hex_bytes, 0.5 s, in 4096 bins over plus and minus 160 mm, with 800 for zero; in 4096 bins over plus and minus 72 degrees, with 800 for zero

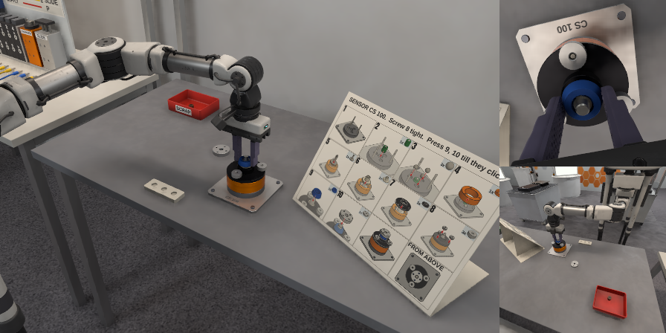R -8 594 904, 0 100 0, -84 1 55, 37. Base. Camera 693, 0 57 82, 100 0 0

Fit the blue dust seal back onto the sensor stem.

7FF800843800800800FF8800800800
